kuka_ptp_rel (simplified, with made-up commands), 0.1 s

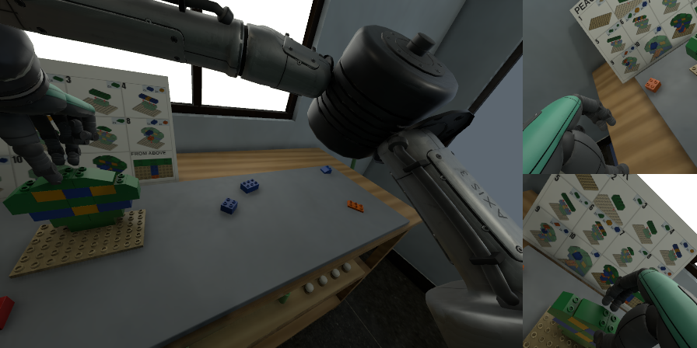R joints 141 7 -96 85 81 -82 79, 590 101 157, 2 0 -100, 100 1 2, 33, tips 15 22 124, 24 70 125, 7 70 125, -10 42 56, -22 42 51. L joints 140 97 -81 124 90 -89 30, 465 377 179, -1 -3 -100, -100 -5 1, 54, tips 15 -12 124, 24 -81 126, 6 -82 125, -10 -40 66, -22 -39 59. Torso joints 69. Base. Head -28 12. Camera 260 -43 341, 71 -47 -52, -44 -88 19

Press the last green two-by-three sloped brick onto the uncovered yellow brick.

R: PTP_REL {A1 0.60, A2 4.99, A3 0.63, A4 5.17, A5 0.21, A6 -0.80, A7 0.02}
R: GRIP(53.1)
R: SET_thumb({thumb_x 0.0, thumb_y -1.2, thumb_z 0.0})
R: SET_index({index_x 0.1, index_y 1.4, index_z -1.0})
R: SET_middle({middle_x 0.0, middle_y 2.1, middle_z -0.1})
R: SET_ring({ring_x 0.0, ring_y -1.2, ring_z 3.3})
R: SET_little({little_x -1.1, little_y 1.8, little_z 1.1})
L: PTP_REL {A1 -2.36, A2 -3.72, A3 -1.44, A4 -0.89, A5 -3.38, A6 2.14, A7 5.35}
